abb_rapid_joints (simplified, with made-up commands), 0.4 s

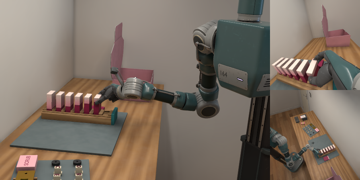R joints -24 19 30 120 -31 -75 124, 319 -563 110, 61 -50 -61, -54 -83 14, 52, tips 15 14 124, 23 82 126, 6 80 125, -10 43 56, -22 41 51. Torso joints 775. Base. Camera 877 854 592, -44 -85 -28, -89 45 5
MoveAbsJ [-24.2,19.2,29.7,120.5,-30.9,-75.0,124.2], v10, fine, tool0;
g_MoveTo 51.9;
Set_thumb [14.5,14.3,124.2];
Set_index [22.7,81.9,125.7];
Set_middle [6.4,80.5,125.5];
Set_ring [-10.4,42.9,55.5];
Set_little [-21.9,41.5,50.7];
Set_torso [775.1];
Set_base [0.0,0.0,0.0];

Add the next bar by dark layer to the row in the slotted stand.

MoveAbsJ [-24.0,19.3,29.6,120.4,-30.9,-75.1,124.1], v10, fine, tool0;
g_MoveTo 57.3;
Set_thumb [14.8,10.8,124.4];
Set_index [23.0,85.0,125.7];
Set_middle [6.6,83.4,125.7];
Set_ring [-10.7,43.2,55.1];
Set_little [-21.3,41.1,50.9];
